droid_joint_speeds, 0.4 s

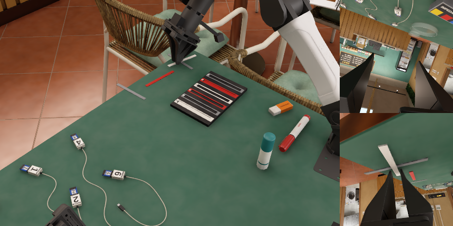R joints -16 52 56 67 50 -82, 555 -365 13, 24 59 -77, -93 37 0, 15. L joints -11 -40 151 7 71 -1, 354 303 129, 89 -16 -43, 11 98 -14, 75. Camera 53 431 701, 40 -60 -69, -83 -55 0

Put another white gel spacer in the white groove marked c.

[0.00, -0.01, 0.00, 0.03, 0.01, 0.00, 1.00, 0.00, 0.00, 0.00, 0.00, 0.00, 0.00, 0.00]
